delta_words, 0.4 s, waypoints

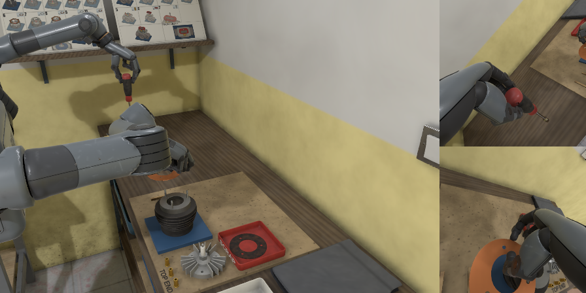R -144 569 1007, -1 100 9, 98 3 -19, 11, tips 18 27 108, 25 63 109, 6 45 66, -13 42 58. L -342 340 1294, 0 100 0, -99 0 -12, 20, tips 16 -28 124, 25 -67 125, 6 -60 123, -14 -43 57. Base. Camera 738, -1 43 90, 100 2 0

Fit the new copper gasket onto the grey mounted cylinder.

R right 35 down 3 near 78 tipaway 0 close 11t501503498i500496498m500500500r500499501 L up 1 close 15t503486496i499513496m499502499r500500500 B500500500
